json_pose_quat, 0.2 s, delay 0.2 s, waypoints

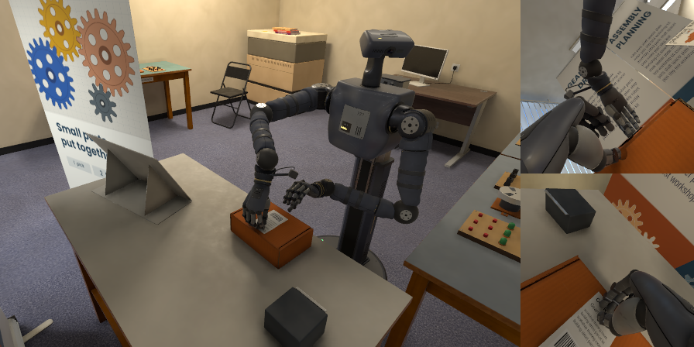R 635 51 898, -15 3 -99, 91 38 -13, 4, tips 15 37 125, 21 56 125, 4 56 125, -13 58 122, -28 60 109. L 496 32 911, 90 16 -40, -42 10 -90, 26, tips 15 -21 125, 21 -63 126, 4 -63 125, -12 -63 121, -28 -65 109. Base. Camera 1182 673 1559, -57 -66 -49, -77 64 3
{"right": {"position": [0.635, 0.051, 0.898], "rotation": [0.071, -0.555, -0.828, 0.031], "gripper": 0.004, "thumb": [0.015, 0.037, 0.125], "index": [0.021, 0.056, 0.125], "middle": [0.004, 0.056, 0.125], "ring": [-0.013, 0.058, 0.122], "little": [-0.028, 0.060, 0.109]}, "left": {"position": [0.496, 0.032, 0.911], "rotation": [0.449, -0.591, 0.592, -0.315], "gripper": 0.026, "thumb": [0.015, -0.021, 0.125], "index": [0.021, -0.063, 0.126], "middle": [0.004, -0.063, 0.125], "ring": [-0.012, -0.063, 0.121], "little": [-0.028, -0.065, 0.109]}, "base": [0.000, 0.000, 0.000]}

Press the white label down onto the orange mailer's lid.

{"right": {"position": [0.630, 0.050, 0.890], "rotation": [0.074, -0.554, -0.828, 0.037], "gripper": 0.008, "index": [0.021, 0.059, 0.126], "middle": [0.004, 0.060, 0.127]}, "left": {"position": [0.476, 0.036, 0.921], "rotation": [0.448, -0.589, 0.593, -0.316], "gripper": 0.022, "thumb": [0.015, -0.027, 0.125], "middle": [0.004, -0.062, 0.125], "ring": [-0.012, -0.062, 0.121]}}
